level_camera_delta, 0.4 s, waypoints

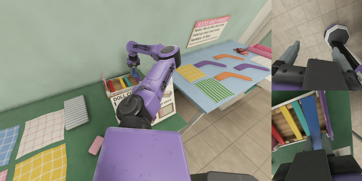R -19 525 686, 0 100 0, 96 0 29, 27. L -253 337 -534, 0 100 0, 7 0 100, 94. Base. Head -86 48. Camera 688, 0 74 67, 100 0 0

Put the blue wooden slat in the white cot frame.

R498554513501486500494 L500500500 B500500500
